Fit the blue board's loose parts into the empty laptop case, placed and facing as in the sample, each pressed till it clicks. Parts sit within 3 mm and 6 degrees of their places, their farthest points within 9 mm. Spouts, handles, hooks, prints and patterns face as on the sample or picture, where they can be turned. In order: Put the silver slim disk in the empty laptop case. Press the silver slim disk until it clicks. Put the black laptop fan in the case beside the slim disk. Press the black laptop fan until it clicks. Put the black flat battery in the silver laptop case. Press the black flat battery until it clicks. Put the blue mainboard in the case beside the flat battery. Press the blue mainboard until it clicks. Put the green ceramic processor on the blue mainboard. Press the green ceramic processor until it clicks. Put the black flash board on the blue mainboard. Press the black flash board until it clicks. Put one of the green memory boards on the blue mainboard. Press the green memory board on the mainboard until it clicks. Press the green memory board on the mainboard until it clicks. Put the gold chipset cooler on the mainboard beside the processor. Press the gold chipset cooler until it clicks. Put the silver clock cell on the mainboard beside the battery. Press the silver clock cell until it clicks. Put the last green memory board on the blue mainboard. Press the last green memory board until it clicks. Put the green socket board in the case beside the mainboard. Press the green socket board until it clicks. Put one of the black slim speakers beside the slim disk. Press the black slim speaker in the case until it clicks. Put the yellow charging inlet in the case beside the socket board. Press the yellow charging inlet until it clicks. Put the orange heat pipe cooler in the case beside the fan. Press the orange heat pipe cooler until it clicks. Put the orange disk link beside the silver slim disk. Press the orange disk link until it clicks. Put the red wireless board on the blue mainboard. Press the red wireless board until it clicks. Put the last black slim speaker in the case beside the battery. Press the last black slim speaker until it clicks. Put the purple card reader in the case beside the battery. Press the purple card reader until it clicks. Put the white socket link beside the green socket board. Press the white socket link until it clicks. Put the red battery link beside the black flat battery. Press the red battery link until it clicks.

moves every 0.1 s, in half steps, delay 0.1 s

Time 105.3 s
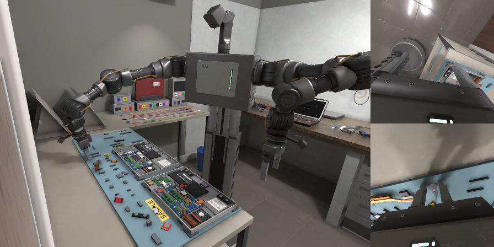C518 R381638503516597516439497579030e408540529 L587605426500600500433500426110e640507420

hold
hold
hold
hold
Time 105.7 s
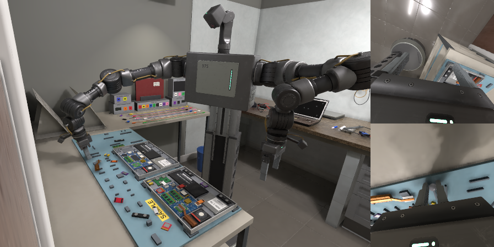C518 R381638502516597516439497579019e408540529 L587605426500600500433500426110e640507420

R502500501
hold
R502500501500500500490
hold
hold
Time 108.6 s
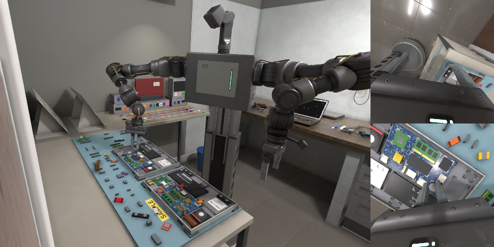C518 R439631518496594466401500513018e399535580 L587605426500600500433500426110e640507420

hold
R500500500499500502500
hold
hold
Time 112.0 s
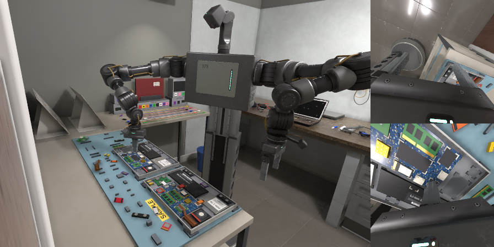C518 R439635519500600500401500513000e399536556 L587605426500600500433500426110e640507420

R500526500
R500532500
R500534500
hold
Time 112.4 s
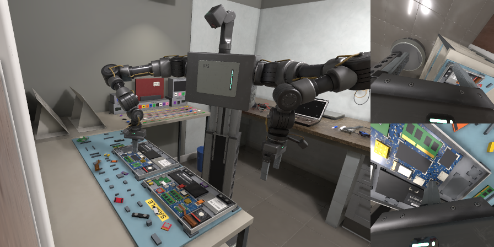C518 R439635519499600499401499513000e399536556 L588605427499600500433499426110e640507420

hold
R494504498500500500510 L494500498
R494504498500500500505 L494500498
hold
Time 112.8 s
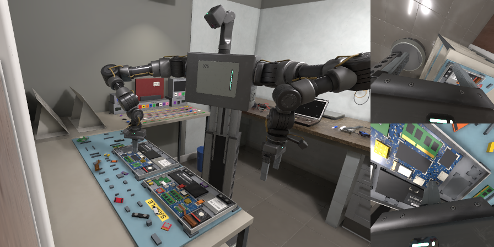C518 R438635519499600499401499513006e399536556 L588606426500600500433500426110e640507420

hold
hold
R496504500
R496500499
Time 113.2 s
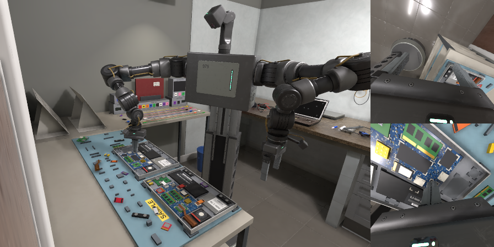C518 R439635519499600499401499513000e399536555 L588605426500600500433500426110e640507420

R496494500
R496484500500502500540
R497472503500510500540
R490470509500524500540
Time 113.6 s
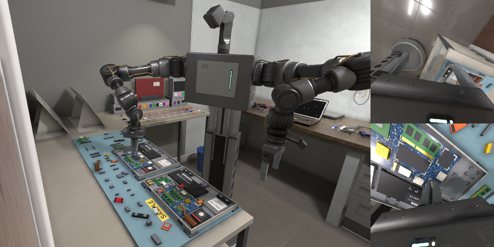C518 R438633519499600499401499514011e399535556 L587605426500600500433500426110e640507420

R477480519500550500540
R465492527500574500540
R456500534500594500534
R453502537498604499500e497484568
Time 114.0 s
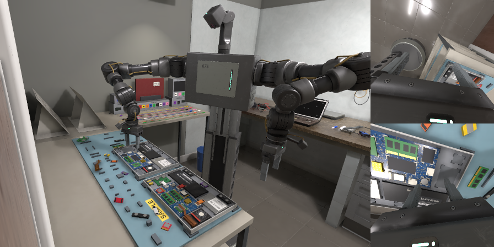C518 R433629523499600500414499551066e398533563 L587605426500600500433500426110e640507420

R450500538498608499500
R452498539500606500500
R452500539501606498500
R452502539501606498500
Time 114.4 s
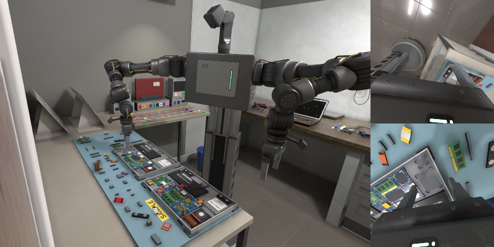C518 R423629531500600500471500596078e398530576 L587605426500600500433500426110e640507420

R450500538500608500500
R450500538500606500500
R453500537500604500500
R456502534500596500500
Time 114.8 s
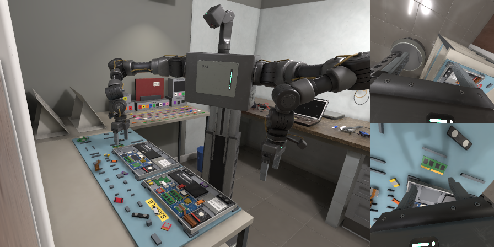C518 R413629538500600500543500590078e400529588 L587605426500600500433500426110e640507420

R468506526500576500500
R478512517500550500500
R488514508502526501500
R496514505502510501500
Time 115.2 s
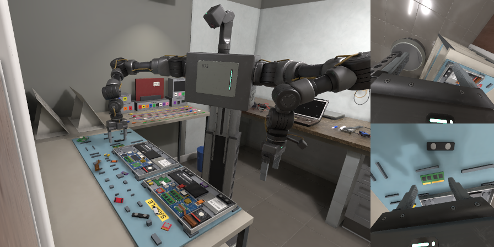C518 R407631543500600499580500560078e401528594 L587605426500600500433500426110e640507420

hold
hold
hold
hold
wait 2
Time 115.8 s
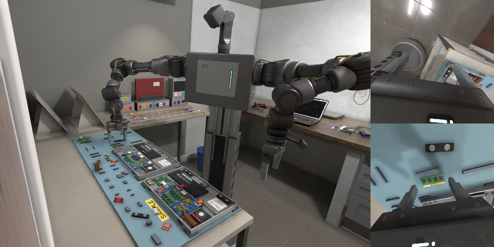C518 R407632544500600500581500559078e401528593 L587605426500600500433500426110e640507420

R500500500
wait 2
R502506501
R502512501
R503524499
R503532499498500499500e497506486
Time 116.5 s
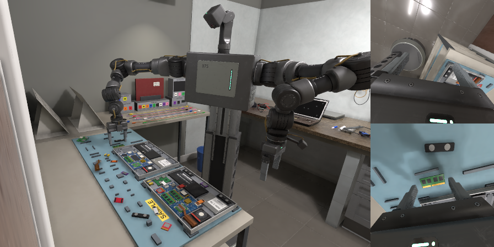C518 R407634544500600500581500559078e401529593 L587605426500600500433500426110e640507420

R502530501
R500518500
R502508501
hold
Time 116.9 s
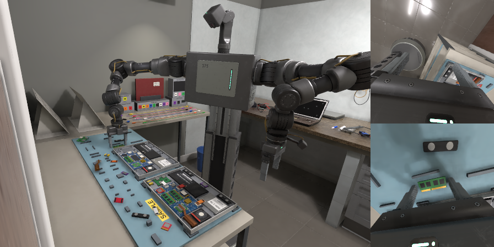C518 R408639543500600499581500559078e401530591 L587605426500600500433500426110e640507419

hold
R500500500500500500481
hold
hold
hold
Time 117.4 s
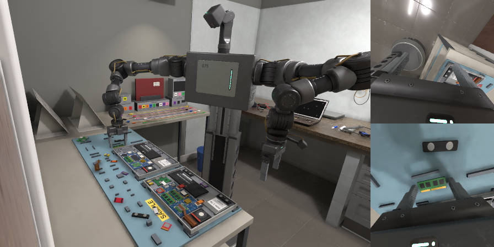C518 R408639544500600499581500559073e401530591 L587605426500600500433500426110e640507420

hold
hold
hold
R500500500500500500490
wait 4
R500492500
R500484500
R501466498500498500500
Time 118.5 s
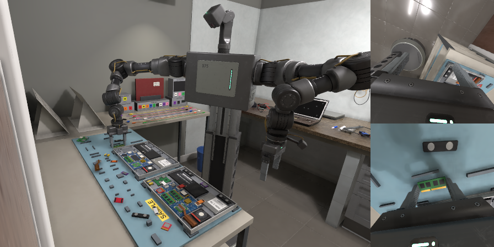C518 R408638544500600499581500559066e401530591 L587605426500600500433500426110e640507420

R504452495500494500500
R516454481500478500500
R531466465500460500500
R549482442500436500500
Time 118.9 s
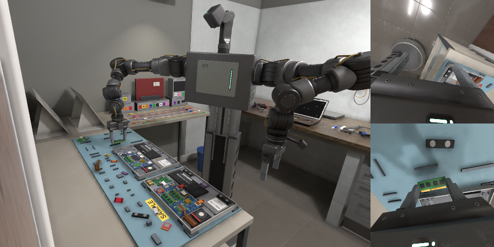C518 R410630541500600499575501567066e401528593 L587605426500600500433500426110e640507419

R562494426502420501500e483510409
R570498416502408501500
R574498413500404500500
R575500414500404500500
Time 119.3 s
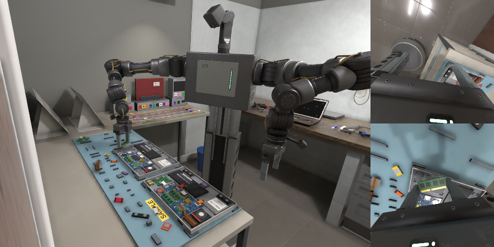C518 R422629527500600500527500596066e398529577 L587605426500600500433500426110e640507420

R575500416500406500500
R570500418498408499500e513506382
R565500425498416499500e517502393
R549508442500436500500
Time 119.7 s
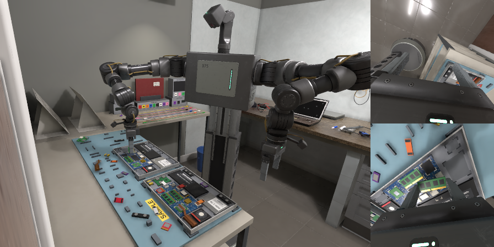C518 R436629510500600500464500593066e399533553 L587605426500600500433500426110e640507419

R535516460500456500500
R519520480500476500500
R505516493
R500510500
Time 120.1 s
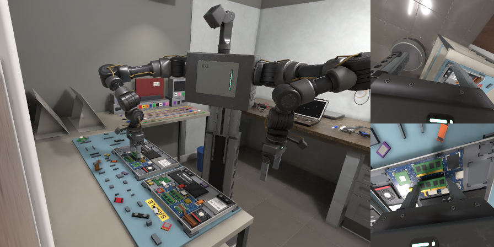C518 R443632503500600500439500579066e403535540 L587605426500600500433500426110e640507420

R499504502
hold
hold
R500502500
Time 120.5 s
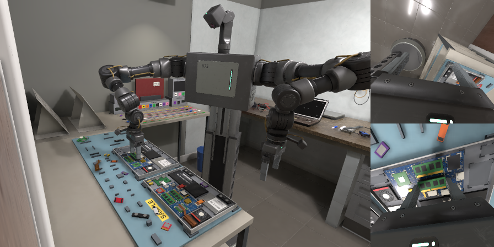C518 R442633503500600500439500580066e403536539 L587605426500600500433500426110e640507420

R500504500
R500510500499498502500
R500512500
R500510500
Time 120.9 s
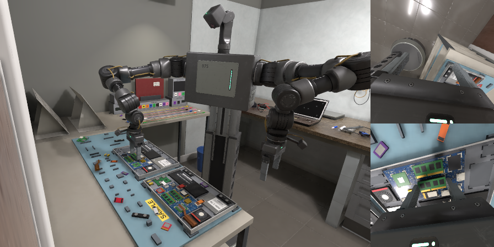C518 R442634503499600500439500579066e403536539 L587605426500600500433500426110e640507420

R501506498500500500510
R500504500500500500504
R500500500
R503496497
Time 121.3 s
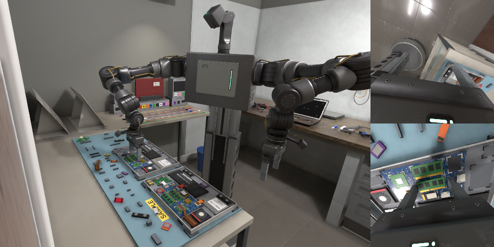C518 R442635503499600500439500579076e403537539 L587605426500600500433500426110e640507420

R503492497
R501492498
hold
hold
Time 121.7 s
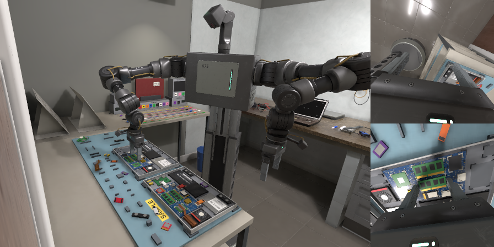C518 R443634502499600500439500579070e403537539 L587606426500600500433500426110e640507420

hold
hold
hold
hold
hold
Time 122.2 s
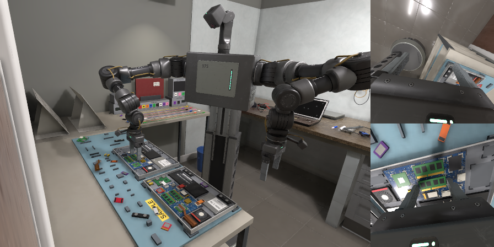C518 R443634502499600500439500579070e403537539 L587605426500600500433500426110e640507420

R499500502500500500482
hold
hold
hold
hold
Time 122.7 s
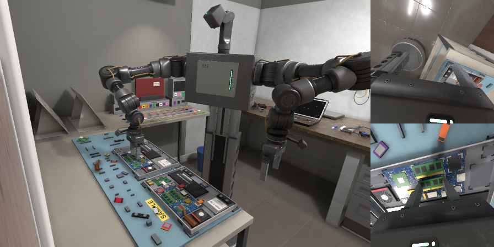C518 R442634503499600500439500579052e403537539 L587605426500600500433500426110e640507420

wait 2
R502502501501500498500
R502508501
R499516502
R499522502
R499530502
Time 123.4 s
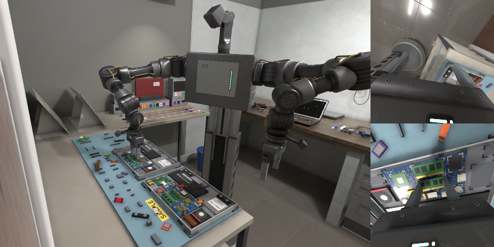C518 R443634503500600500439500579052e403537539 L587605426500600500433500426110e640507420

R499536502
hold
hold
R499520502
